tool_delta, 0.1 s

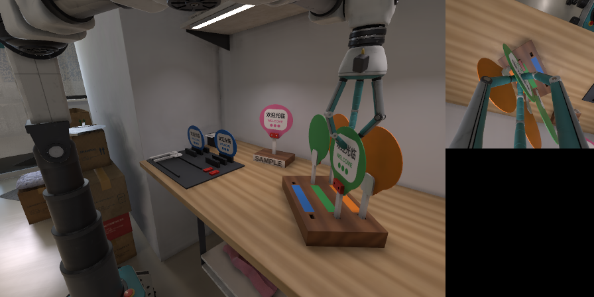R 284 149 451, 0 100 1, -44 -1 90, 0, tips 0 -2 199, 7 5 198, -4 4 199. Base. Camera 1209, -1 31 95, 100 4 0

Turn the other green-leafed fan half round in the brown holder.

R500500500500500500522t500518492i480487490m523485488
